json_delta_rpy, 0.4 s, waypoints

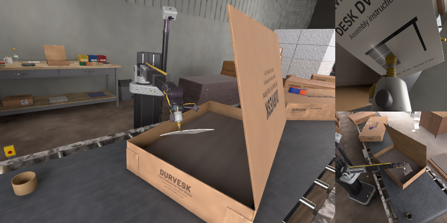R 946 427 983, 53 25 -81, 80 19 58, 0. Camera 1691 447 1379, -92 -11 -37, -15 99 7

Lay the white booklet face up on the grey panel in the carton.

{"arm": {"position": {"x": -27.4, "y": 47.0, "z": -93.2}, "rotation": {"roll": -11.7, "pitch": 24.1, "yaw": 0.9}}}
